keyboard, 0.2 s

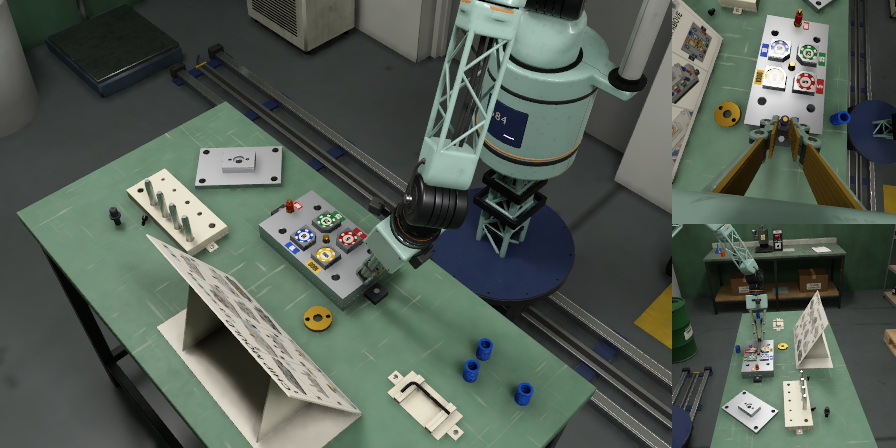R 59 1126 870, -28 91 30, 73 0 68, 21. Base. Camera 1198, -1 75 66, 100 1 0

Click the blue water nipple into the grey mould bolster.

> r1 z9
